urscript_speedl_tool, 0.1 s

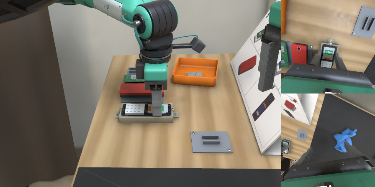R 198 238 370, 0 100 0, 47 0 -88, 110. L 20 422 662, 0 100 2, -7 2 -100, 45. Camera 452, -2 51 86, 100 5 0

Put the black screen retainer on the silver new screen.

speedl(in_tool([0.000, 0.000, 0.000, 0.00, 0.00, 0.00]), a=5) # right
rq_move(0) # right
speedl(in_tool([-0.007, -0.040, -0.056, 0.00, 0.00, 0.00]), a=5) # left
rq_move(151) # left
